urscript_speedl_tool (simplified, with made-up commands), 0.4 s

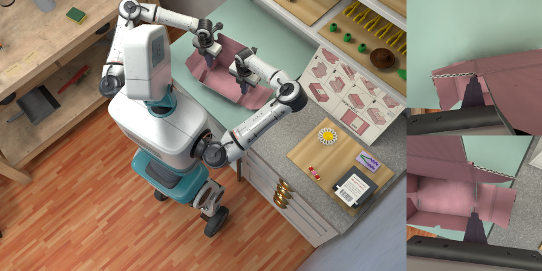R 41 1447 821, 0 100 0, 81 0 -59, 0. L -114 1462 983, 1 100 0, 81 0 -59, 0. Base. Camera 1530, -9 92 39, 100 10 0

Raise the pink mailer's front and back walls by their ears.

right: speedl(in_tool([0.061, 0.000, 0.030, 0.00, 0.00, 0.00]), a=5)
right: rq_move(255)
left: speedl(in_tool([0.000, 0.000, 0.000, 0.00, 0.00, 0.00]), a=5)
left: rq_move(255)
set_base([0.000, 0.000, 0.000])
